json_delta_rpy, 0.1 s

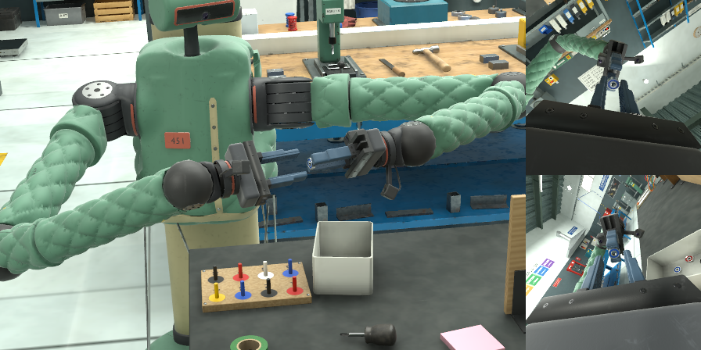R 690 240 230, -37 93 0, 66 26 -71, 36. L 676 279 229, 37 -93 0, 66 26 71, 21. Camera 2144 209 778, -93 -2 -36, 0 100 -5

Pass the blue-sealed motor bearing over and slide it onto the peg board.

{"right": {"position": {"x": -1.2, "y": 4.0, "z": -1.1}, "grip": 0.28}, "left": {"grip": 0.17}}
